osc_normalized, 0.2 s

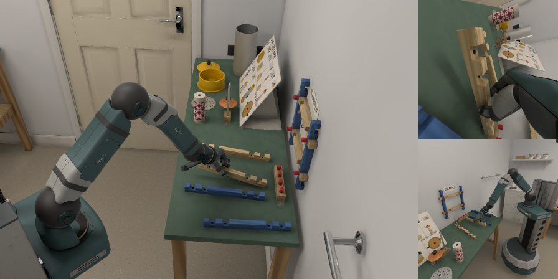R 666 -54 49, 30 -47 -83, 84 54 0, 8, tips 15 30 124, 16 61 125, 6 45 63. Base. Camera -111 -741 1095, 53 54 -65, 73 -69 2

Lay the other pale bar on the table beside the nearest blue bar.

[-0.002, 0.008, -0.045, 0.000, 0.000, 0.000, 1.00, 0.000, 0.000, 0.000, 0.000, 0.000, 0.000, 0.000, 0.000, 0.000, 0.000, 0.000, 0.000]
